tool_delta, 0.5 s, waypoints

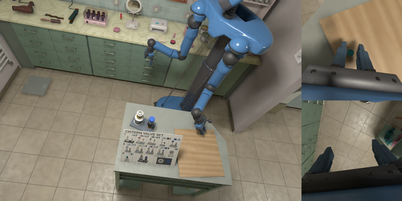R 172 1352 1373, 0 100 0, 50 0 -87, 94. L 648 1381 644, 52 79 -33, -53 0 -85, 27. Base. Camera 2287, 12 83 55, 99 -15 0

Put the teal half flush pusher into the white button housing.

R500500501500500499500 L495500506500500500473 B500500500
